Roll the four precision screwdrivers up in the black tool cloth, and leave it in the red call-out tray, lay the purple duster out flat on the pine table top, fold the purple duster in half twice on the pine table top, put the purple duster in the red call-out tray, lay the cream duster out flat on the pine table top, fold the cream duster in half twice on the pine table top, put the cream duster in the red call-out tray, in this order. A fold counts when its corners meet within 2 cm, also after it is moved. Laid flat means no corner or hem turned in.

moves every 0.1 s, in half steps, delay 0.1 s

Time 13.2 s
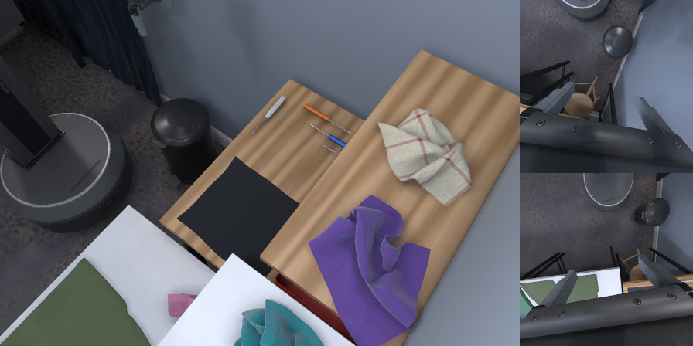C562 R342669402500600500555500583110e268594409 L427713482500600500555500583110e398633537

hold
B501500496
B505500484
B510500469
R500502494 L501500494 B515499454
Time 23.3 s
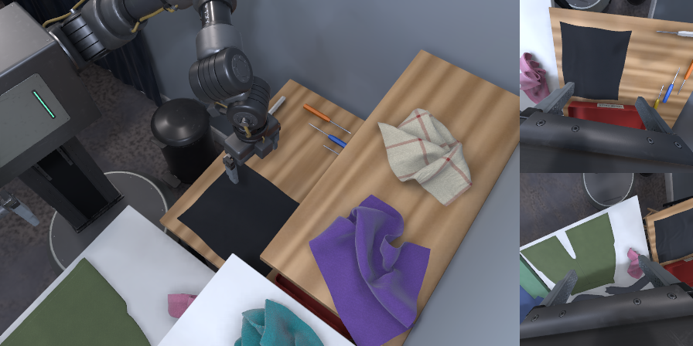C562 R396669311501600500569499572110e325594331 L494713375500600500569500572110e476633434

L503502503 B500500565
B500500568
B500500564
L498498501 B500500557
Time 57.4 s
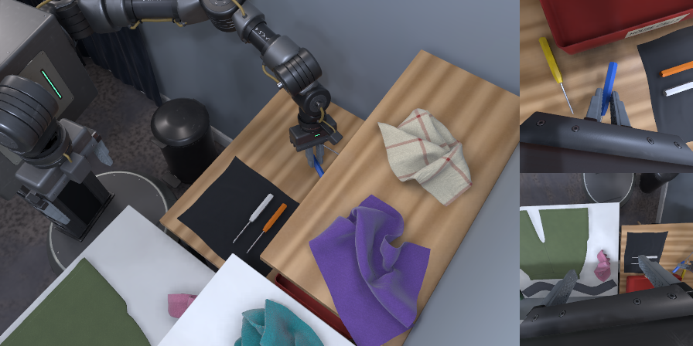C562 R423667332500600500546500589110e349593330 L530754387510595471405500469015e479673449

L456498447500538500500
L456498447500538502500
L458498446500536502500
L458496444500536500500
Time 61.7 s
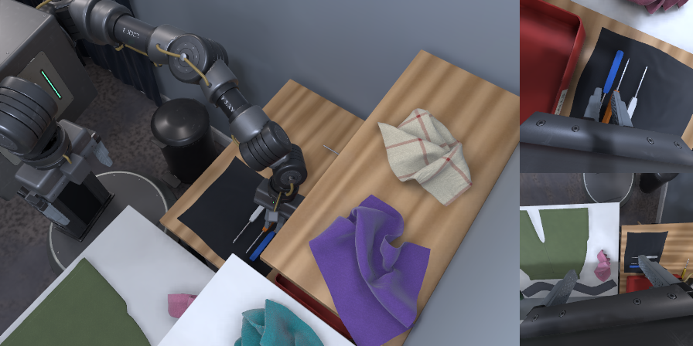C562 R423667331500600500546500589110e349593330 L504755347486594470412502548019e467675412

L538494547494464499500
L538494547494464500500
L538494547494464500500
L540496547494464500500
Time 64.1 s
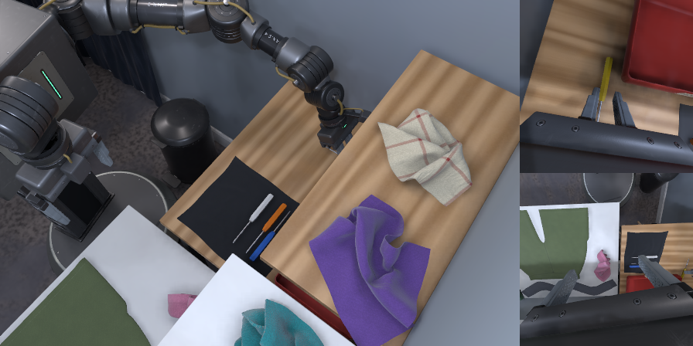C562 R423667331500600500546500589110e349593330 L558758397539587469439500421025e479685452

L498500500500500498500
L500500500
hold
L502504499
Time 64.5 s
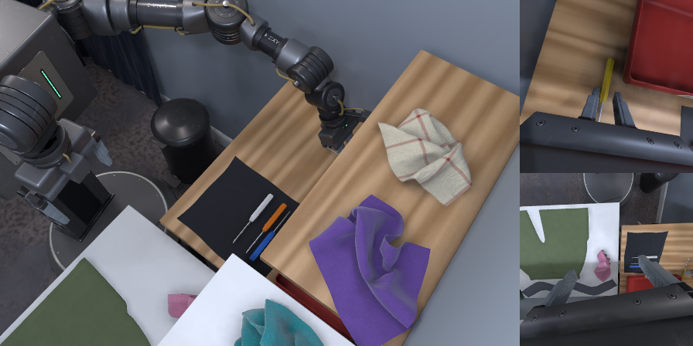C562 R423667332500600500546500589110e349593330 L557758397540586469439500421025e479685452

L507512496
L511520490
L513522489
L513522489
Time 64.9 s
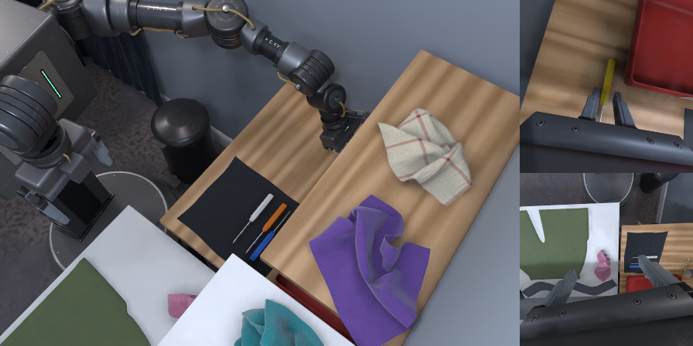C562 R423667332500600500546500589110e349593330 L559761396540586469439500421025e479688447

L513522491500498500500
L508518494
L505506495
hold
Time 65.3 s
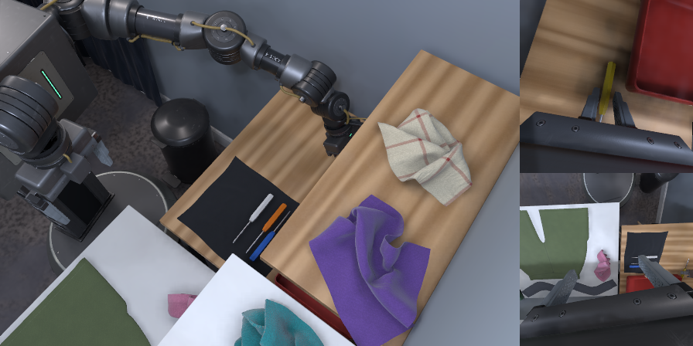C562 R423667331500600500546500589110e349593330 L561765394540587469439500421025e477691440

L500500500
hold
hold
hold
L500500500500500500497
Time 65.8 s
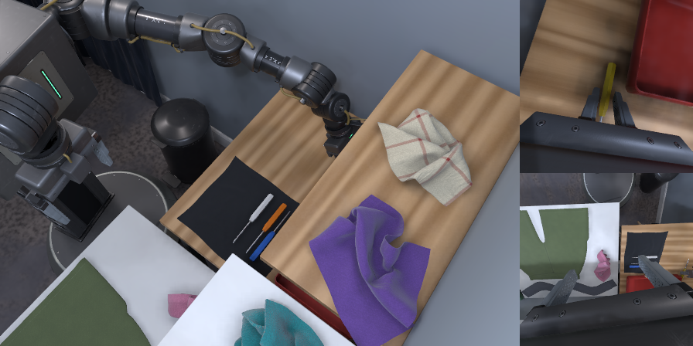C562 R423667332500600500546500589110e349593330 L561765394540586470439500421025e477691440

hold
hold
L500498500500500500497
hold
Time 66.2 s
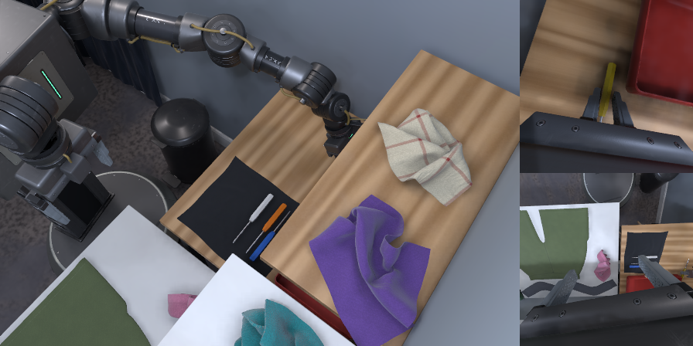C562 R423667332500600500546500589110e349593330 L561765394540586470439500421019e477691439

L500498500500500500497
hold
L498500500500500500497
hold
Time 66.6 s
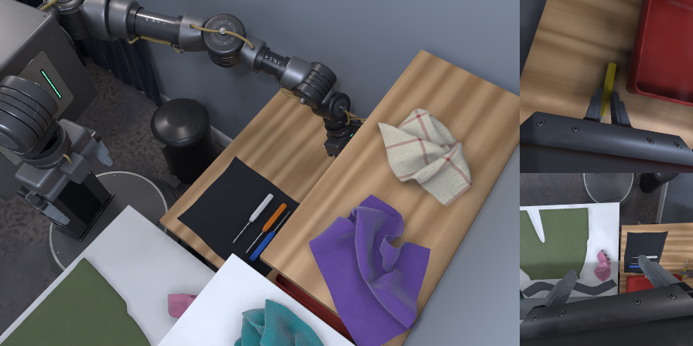C562 R423667331500600500546500589110e349593330 L561765394540586470439500421015e477691439

L500500502500500500497
hold
L500500500500500500497
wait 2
L487488509
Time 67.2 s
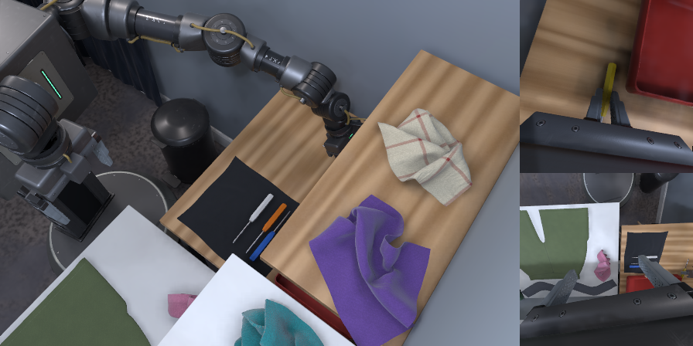C562 R423667332500600500546500589110e349593330 L561765394540586470439500421015e477691440

L475472516500502500500
L469460523
L467460523
L467464516
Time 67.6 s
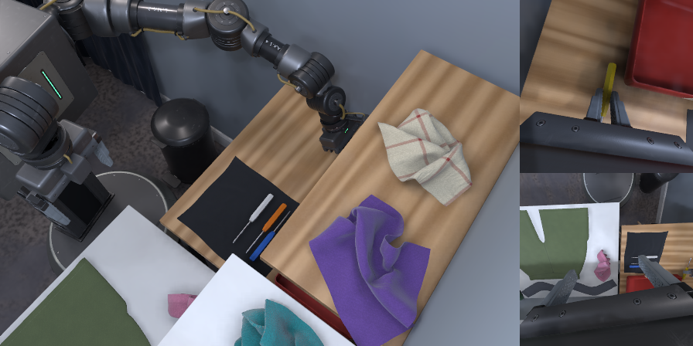C562 R423667332500600500546500589110e349593330 L557760397540586469439500421015e480685455

L465470508500504500500
L461480492500516500500
L457488481501530502500
L454494470501538502500
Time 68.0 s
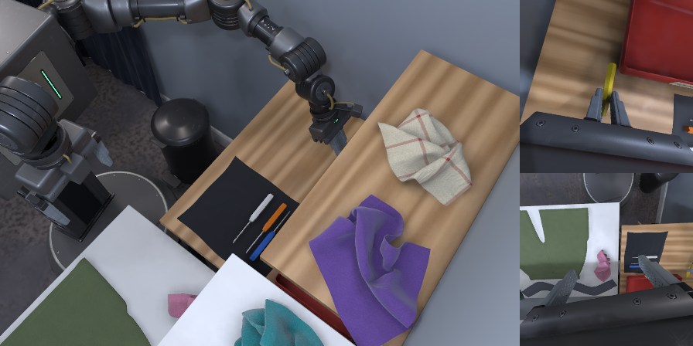C562 R423667331500600500546500589110e349593330 L550754398539586468435501424015e480682463

L454496463500538500500
L451498459500538500500
L451498459500538500500
L453498459500538500500
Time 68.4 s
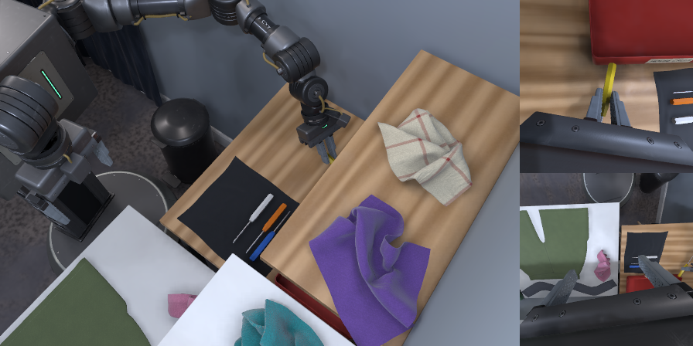C562 R423667331500600500546500589110e349593330 L539753390527587458416501446015e480680464

L453498459500538502500
L452498461500538502500
L450498461500538500500
L450498461500538500500
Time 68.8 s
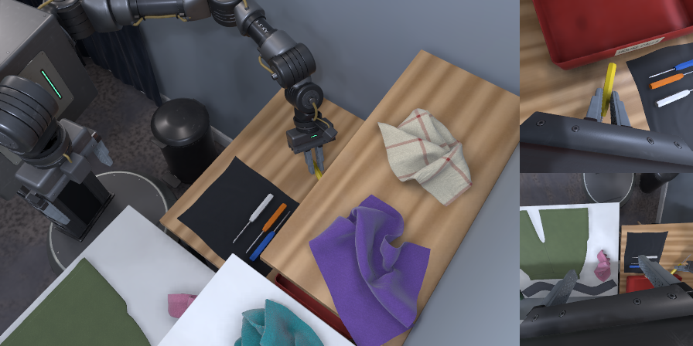C562 R423667331500600500546500589110e349593330 L530753382515587453404500470015e480679461

L451498459500538500500
L453498459500538500500
L453498459500538500500
L452496461500538502500
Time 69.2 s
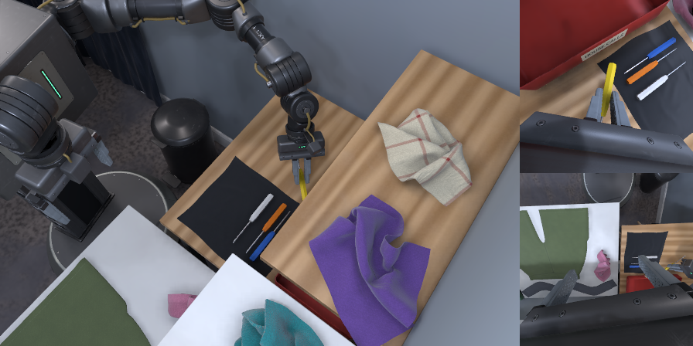C562 R423667332500600500546500589110e349593330 L520753374502587450400501497015e479678455

L452496461500538502500
L452498461500538500500
L450500461500538500500
L453498459500538500500
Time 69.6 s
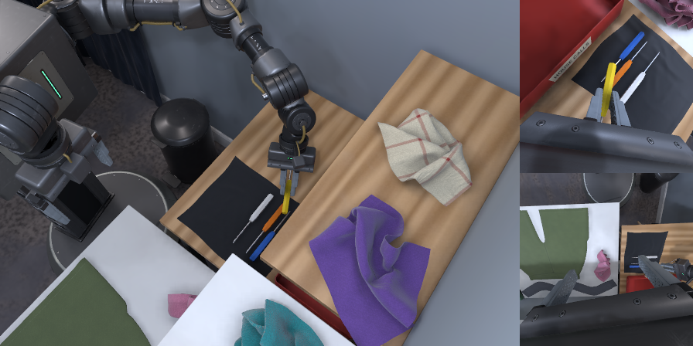C562 R423667332500600500546500589110e349593330 L510752366488587452403500524015e478676446

L453498459500538500500
L453500459500538500500
L453504459500536500500
L453514457500526500500
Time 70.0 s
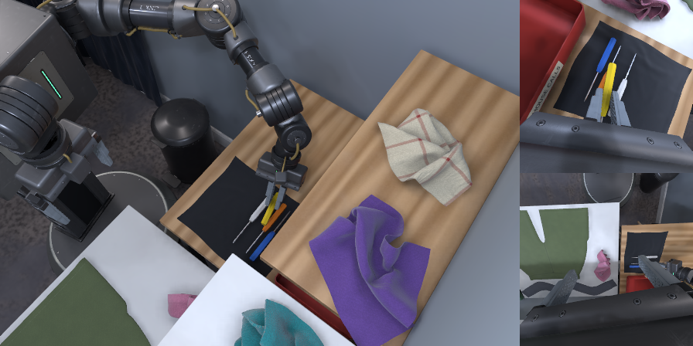C562 R423667332500600500546500589110e349593330 L500753357476587457413500549015e476675434

L455522456500518500500
L461528459500514500500
L466528463500512500500
L476526473
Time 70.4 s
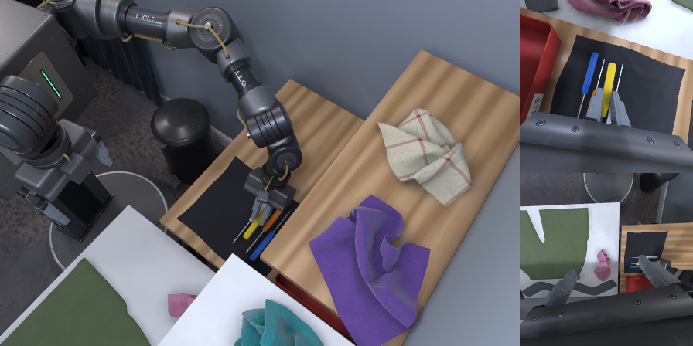C562 R423667331500600500546500589110e349593330 L493756350471587460420500560015e474677427

L485524486
L495520495
L500518500
L500516500
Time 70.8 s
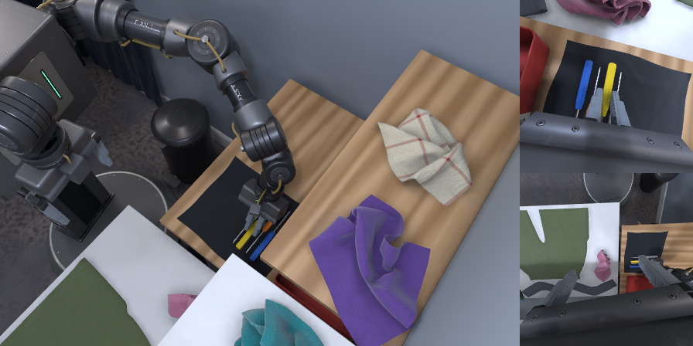C562 R423667331500600500546500589110e349593330 L489762346469587461421500562015e472681423

L500516500
hold
hold
hold
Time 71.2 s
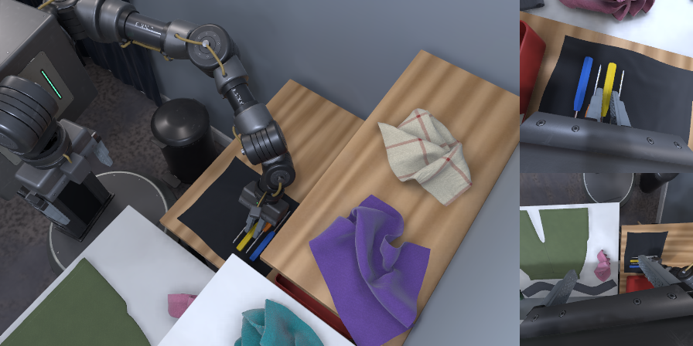C562 R423667331500600500546500589110e349593330 L489764346469587461421500562015e472682423

hold
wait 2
L500500500500500500504
hold
hold
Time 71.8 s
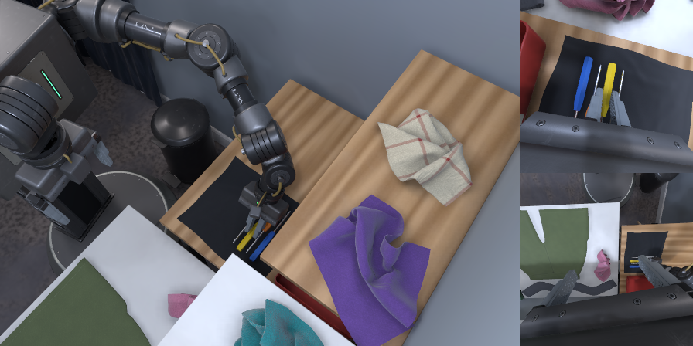C562 R423667331500600500546500589110e349593330 L489764346470587461421500562015e472682423

hold
hold
hold
hold
L502486507500498500500
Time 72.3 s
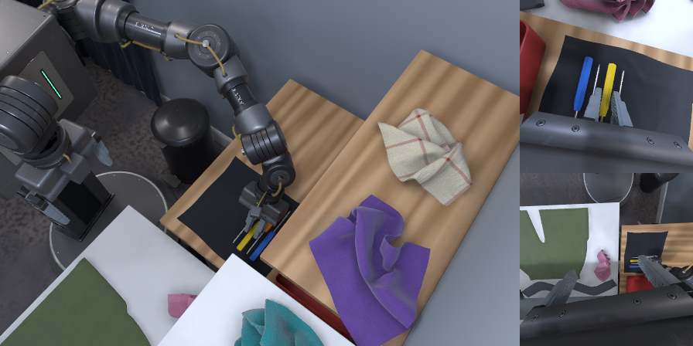C562 R423667331500600500546500589110e349593330 L489764346469587461421500562019e472682423

L505470514500496502500
L506464518
L501470519500494500506
L498478518504482501500
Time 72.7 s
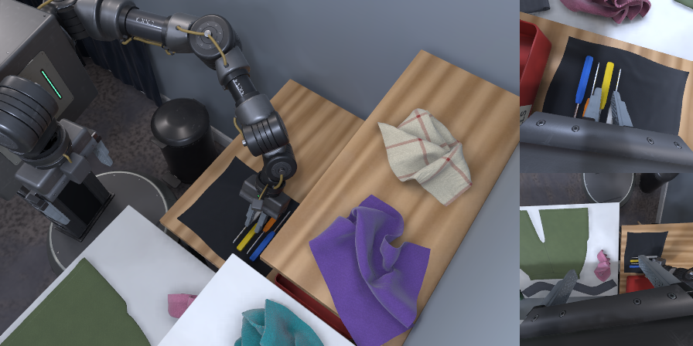C562 R423667332500600500546500589110e349593330 L490758349470587460419500559019e474678428

L492486516510472502512
L488494515514466501500
L486498515514466501506
L486500515514466501500
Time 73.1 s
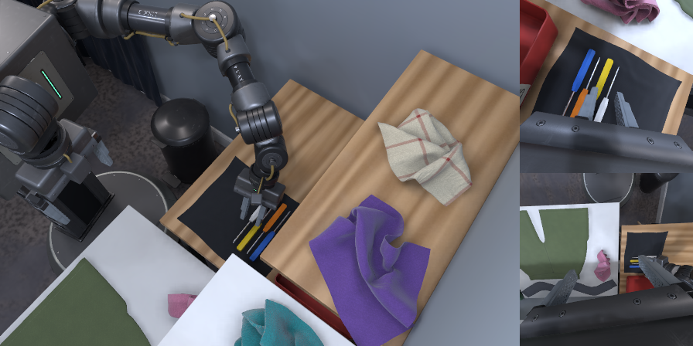C562 R423667332500600500546500589110e349593330 L488757352477589461410496543037e476677433

L485500517514464501506
L483498516514464501500
L486500515514466503506
L486500515514466503500
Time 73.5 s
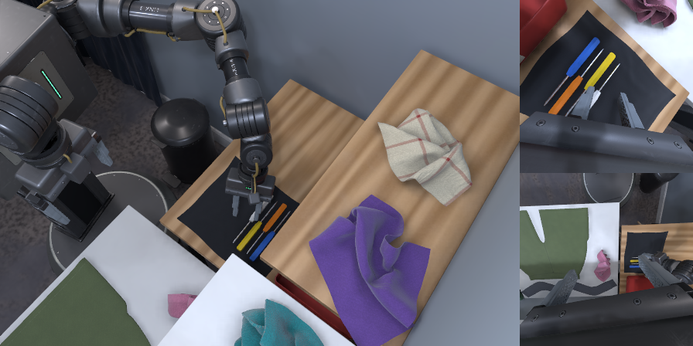C562 R423667332500600500546500589110e349593330 L485757355485592465402491518049e477676437

L485500517514466501505
L483498516512466501500
L486498515512464501506
L486500515514464501500
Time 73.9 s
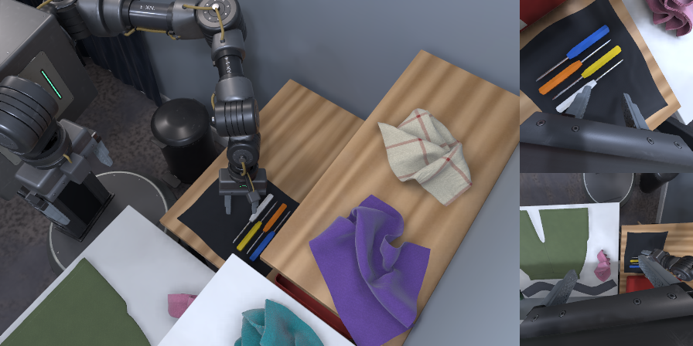C562 R423667331500600500546500589110e349593330 L482756358492595471401489493060e477676438

L484500515514466501506
L484500515514466503500
L485498517514466503506
L485498517514466501500
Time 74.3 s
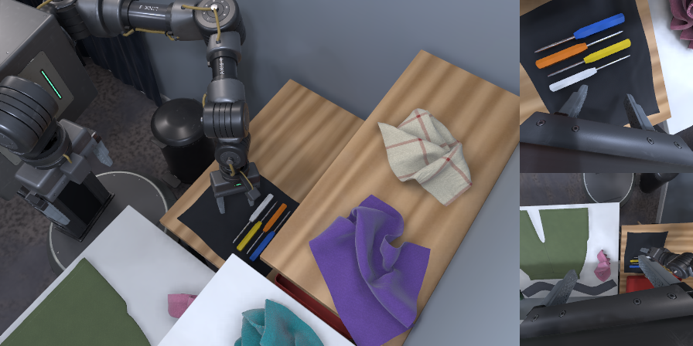C562 R423667331500600500546500589110e349593330 L479756362497598479407490465072e476675435

L485500517514466501506e493488480
L484500515514464501500e491476479
L486500515514464501506e488470474
L486498515514466501500e487470476
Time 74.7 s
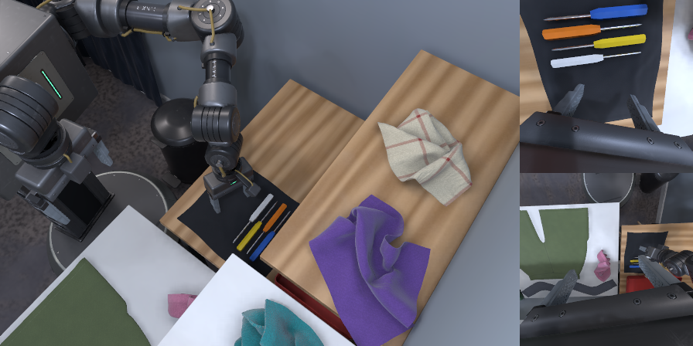C562 R423667331500600500546500589110e349593330 L476756365500599489419494442084e474671431

L485500517514466503506e487474476
L486502515514466503500e487476476
L486508513514468501500e487480476
L491516510508478500500e492496482
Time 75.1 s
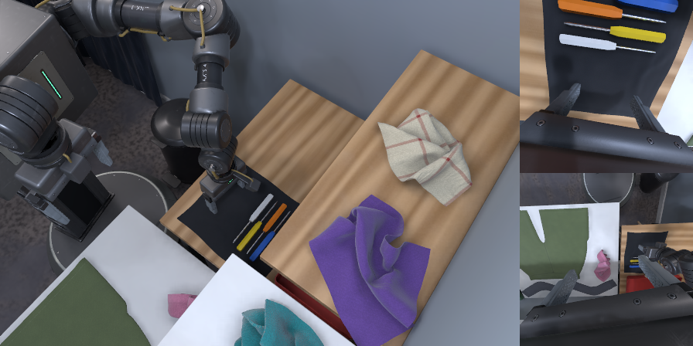C562 R423667332500600500546500589110e349593330 L474757368500600497433498426090e473667428

L492526506
L497534503
L499536504
L500522502
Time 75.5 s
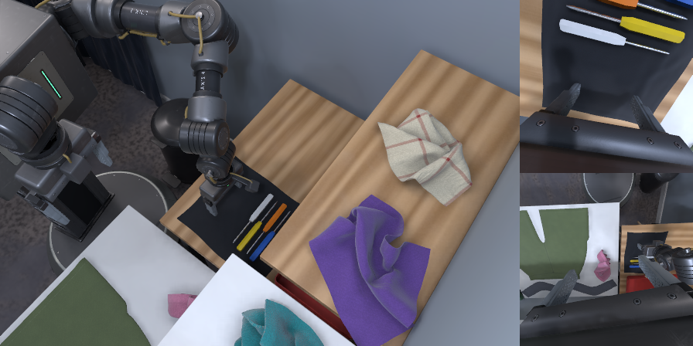C562 R423667332500600500546500589110e349593330 L473763369500600500438500421090e472670425

L498508500
hold
hold
hold
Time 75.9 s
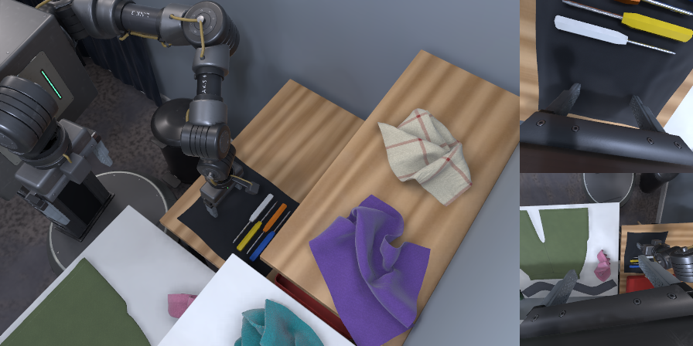C562 R423667331500600500546500589110e349593330 L472764369500600500438500421090e472670425

L500504500
L500508500
L500510500502500500500
L500510500
hold
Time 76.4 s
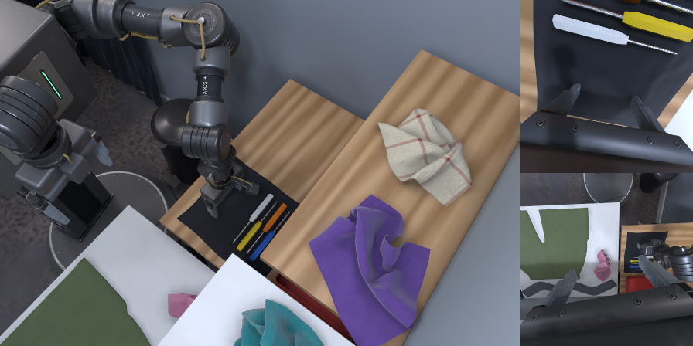C562 R423667332500600500546500589110e349593330 L472766369500600500438500421090e472672424

hold
L492502508
L482502516
L476502523
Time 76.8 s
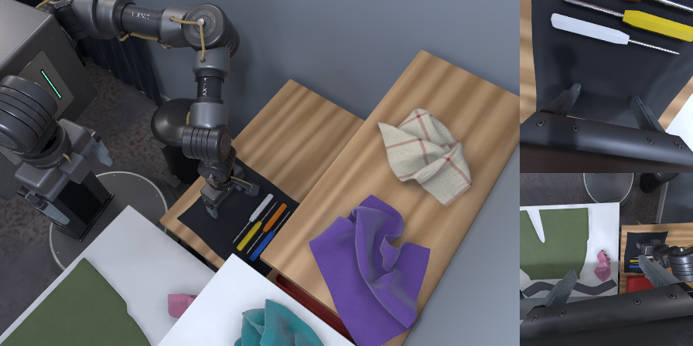C562 R423667331500600500546500589110e349593330 L471766370500600500438500421090e473671426

L476502523
L478502523
L478502521
L478502521
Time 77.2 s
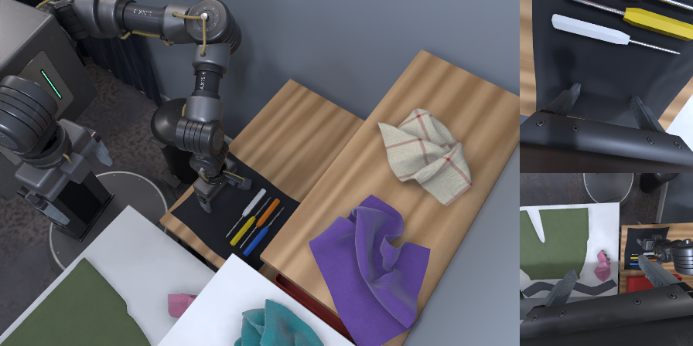C562 R423667332500600500546500589110e349593330 L467766374500600500438500421090e474671429

L476502521
L476502523500500500500
L476502523
L476502523
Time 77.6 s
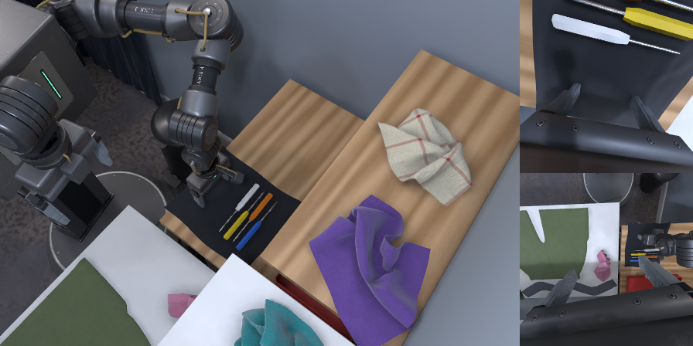C562 R423667331500600500546500589110e349593330 L462766378500600500438500421090e475671432

L476502521
L476502521
L479502519
L486502513
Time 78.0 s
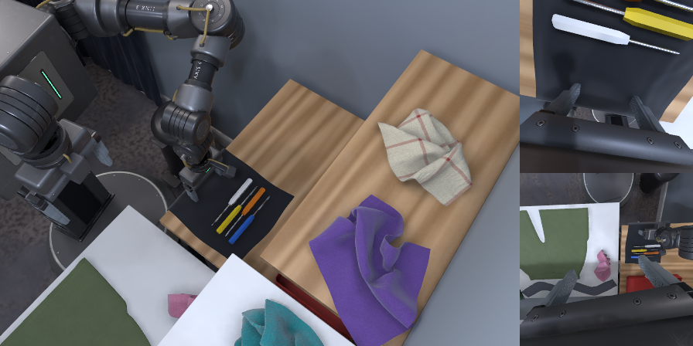C562 R423667331500600500546500589110e349593330 L458766382500600500438500421090e475671435

L494502507
hold
L500502502
hold
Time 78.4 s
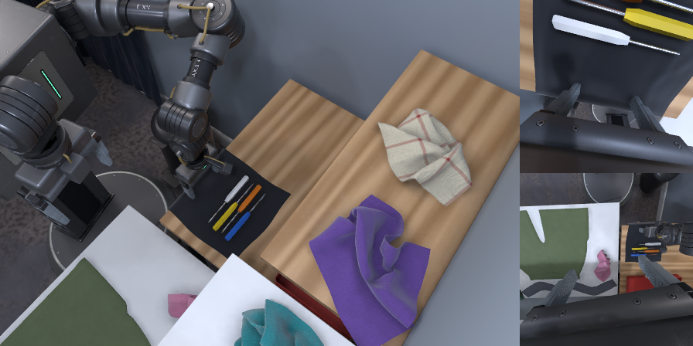C562 R423667331500600500546500589110e349593330 L456766383500600500438500421090e476671435

hold
hold
hold
hold
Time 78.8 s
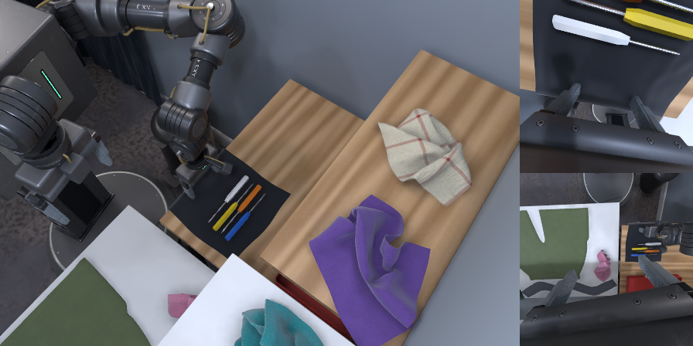C562 R423667331500600500546500589110e349593330 L456766383500600500438500421090e476672435

hold
hold
hold
hold
